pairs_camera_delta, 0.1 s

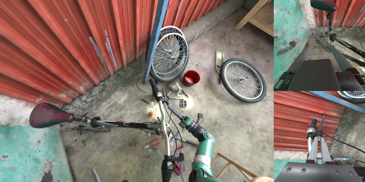R 206 104 699, -67 -63 40, 17 39 90, 10. L -240 425 534, -57 -21 79, 65 -71 28, 80. Base. Camera 1326, 0 -36 -93

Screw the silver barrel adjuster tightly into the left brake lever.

R: position x=-1 y=-1 z=+0 rotation rx=-3.5 ry=-10.8 rz=+5.3 grip=-10 | L: position x=-1 y=+0 z=+0 | base forward=+0 left=+0 turn_left=+0.0
